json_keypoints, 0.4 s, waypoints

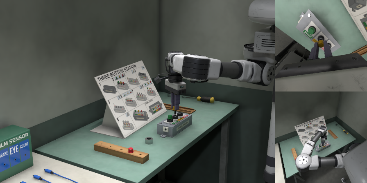R 596 54 113, -1 0 -100, 86 -51 0, 18. Camera -208 1552 675, 54 -80 -28, -83 -56 -1
{"arm": {"points": [596.6, 54.5, 232.5, 579.4, 63.8, 112.6, 612.1, 44.7, 112.4]}}

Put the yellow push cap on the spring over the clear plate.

{"arm": {"points": [596.3, 54.5, 223.5, 580.9, 62.8, 103.5, 610.1, 45.7, 103.4]}}
